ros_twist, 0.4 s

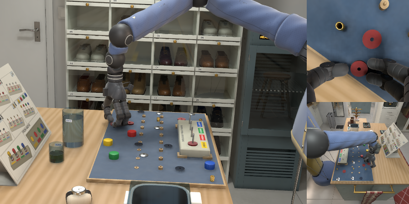R 824 -272 14, 0 0 -100, -63 78 0, 33, tips 0 -29 159, 15 27 160, -15 27 160. Camera 563 1376 610, 6 -96 -29, -100 -8 4

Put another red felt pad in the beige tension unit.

twist: {linear: {x: 0.000, y: 0.000, z: 0.000}, angular: {x: 0.00, y: 0.00, z: 0.00}}
gripper: {position: 0.023}
thumb: {thumb_x: 0.000, thumb_y: 0.010, thumb_z: -0.002}
index: {index_x: 0.000, index_y: -0.011, index_z: 0.000}
middle: {middle_x: 0.000, middle_y: -0.011, middle_z: -0.001}
